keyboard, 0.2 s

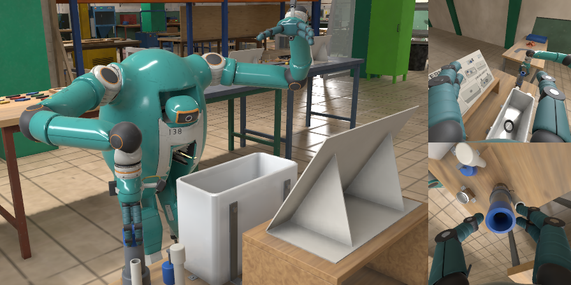R -200 507 945, 0 100 1, 22 1 -98, 56, tips 0 -37 145, 12 36 147, -12 36 147. L 206 87 1321, -30 24 -92, -95 -1 31, 126, tips 0 75 145, 12 -74 147, -12 -74 147. Base. Camera 774, 0 29 96, 100 2 0

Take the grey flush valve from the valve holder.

R> f8 x9 thumb 0 3 0 index 0 -3 0 middle 0 -3 0
